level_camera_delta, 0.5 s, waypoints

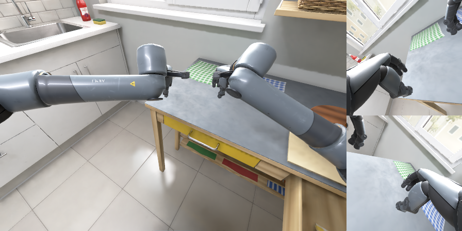R 183 329 480, 0 99 17, -6 -17 98, 44, tips 17 17 124, 26 77 125, 6 77 125, -13 40 67. L -26 328 486, 1 98 18, -8 18 -98, 44, tips 17 -16 123, 26 -77 125, 6 -77 125, -13 -40 66. Base. Head 0 45. Camera 1217, 0 71 71, 100 0 0

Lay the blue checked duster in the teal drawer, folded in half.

R500501501500500500501t500500500i500500500m500500500r500500500 L500501501500500500501t500500500i500500500m500500500r500500500 B635500499 E500500
